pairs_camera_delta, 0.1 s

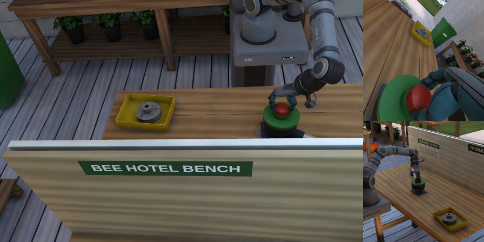R 325 -38 1056, 13 67 73, -81 -35 46, 37, tips 5 15 104, 20 63 105, 5 65 105. Base. Camera 918, -13 -66 -74

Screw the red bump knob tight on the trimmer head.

position x=+2 y=+0 z=+1 rotation rx=+3.9 ry=+16.6 rz=+18.3 grip=-16 thumb thumb_x=+17 thumb_y=+40 thumb_z=-16 index index_x=-3 index_y=-25 index_z=-8 middle middle_x=+0 middle_y=-16 middle_z=-5 | base forward=+0 left=+0 turn_left=+0.0
